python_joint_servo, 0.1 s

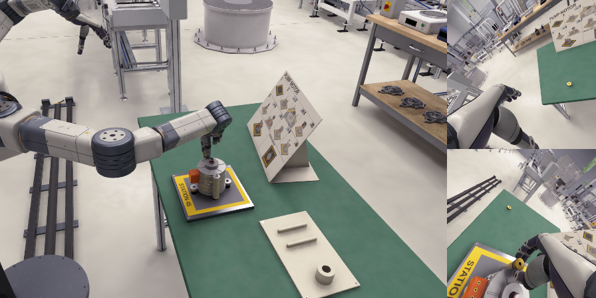R joints 95 69 -97 70 124 -67 -61, 579 -459 997, 1 0 -100, 59 81 1, 20, tips 15 28 124, 24 63 126, 6 62 126, -10 40 65, -21 39 59. L joints 116 34 -79 110 83 -97 74, 496 86 1226, 0 0 -100, -100 0 0, 96, tips 15 12 123, 21 -106 124, 4 -106 125, -13 -107 122, -28 -104 102. Torso joints 694. Camera -127 -1220 1714, 60 58 -56, 71 -70 4
right.servo_j([1.653, 1.209, -1.700, 1.224, 2.170, -1.163, -1.056])
right.gripper.move(0.020)
right.move_thumb(0.015, 0.028, 0.124)
right.move_index(0.024, 0.063, 0.126)
right.move_middle(0.006, 0.062, 0.126)
right.move_ring(-0.010, 0.040, 0.065)
right.move_little(-0.021, 0.039, 0.059)
left.servo_j([2.028, 0.601, -1.383, 1.918, 1.452, -1.698, 1.297])
left.gripper.move(0.096)
left.move_thumb(0.015, 0.012, 0.123)
left.move_index(0.021, -0.106, 0.124)
left.move_middle(0.004, -0.106, 0.125)
left.move_ring(-0.013, -0.107, 0.122)
left.move_little(-0.028, -0.104, 0.102)
torso.move(0.694)

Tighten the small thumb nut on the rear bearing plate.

right.servo_j([1.682, 1.275, -1.726, 1.359, 2.040, -1.023, -0.750])
right.gripper.move(0.005)
right.move_thumb(0.016, 0.038, 0.122)
right.move_index(0.023, 0.057, 0.125)
right.move_middle(0.006, 0.057, 0.124)
right.move_ring(-0.010, 0.040, 0.062)
right.move_little(-0.020, 0.040, 0.056)
left.servo_j([2.029, 0.600, -1.383, 1.920, 1.452, -1.699, 1.299])
